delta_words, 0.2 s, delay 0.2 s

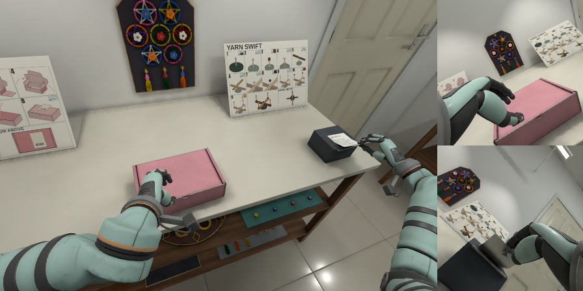R 498 429 483, -28 56 78, -19 -83 53, 0, tips 13 39 102, 17 46 104, 4 46 105. L -84 403 266, 24 86 45, 38 34 -86, 30, tips 13 -18 105, 18 -61 105, 3 -60 105. Base. Head -22 34. Camera 1320, 5 69 72, 100 -7 0

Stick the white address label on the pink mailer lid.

R right 7 up 72 near 20 tipaway 0t504525484i499478487m500488493 L up 1 near 1 tipaway 0 close 1t500500499i500500500m500500500 B500500500
